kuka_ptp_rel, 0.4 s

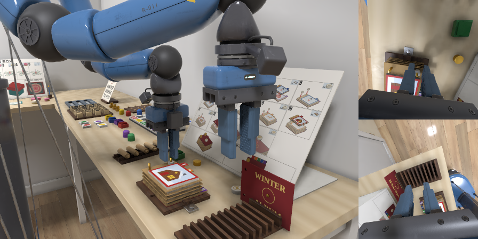R joints 7 38 67 0 -104 -128, 652 -286 170, 2 -1 -100, -85 -52 -1, 24. L joints -36 25 70 0 -95 -13, 495 -81 64, 0 0 -100, 75 66 0, 18. Torso joints 794. Base. Camera 632 -674 317, -18 95 -26, 98 18 -2

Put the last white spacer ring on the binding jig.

R: PTP_REL {A1 -0.07, A2 -0.06, A3 0.18, A4 -0.04, A5 -0.10, A6 0.06}
L: PTP_REL {A1 4.66, A2 -8.80, A3 17.30, A4 0.03, A5 -8.34, A6 -1.48}
